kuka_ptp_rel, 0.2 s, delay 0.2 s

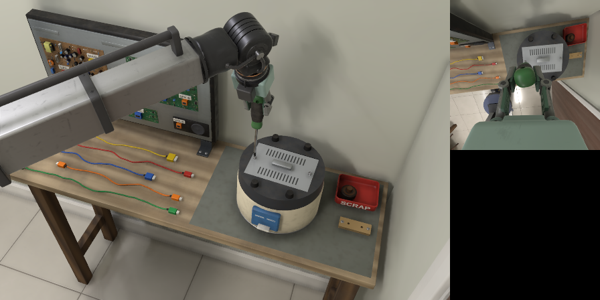R joints 40 96 154 154 11 -80 -37, 708 -500 322, 33 -3 -94, -6 -100 1, 32. Torso joints 707. Base. Camera -15 -709 986, 63 25 -73, 37 -93 0

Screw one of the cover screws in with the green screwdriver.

PTP_REL {A1 0.14, A2 -0.24, A3 16.3, A4 16.2, A5 0.63, A6 -7.64, A7 -23.51}
GRIP(0.0)
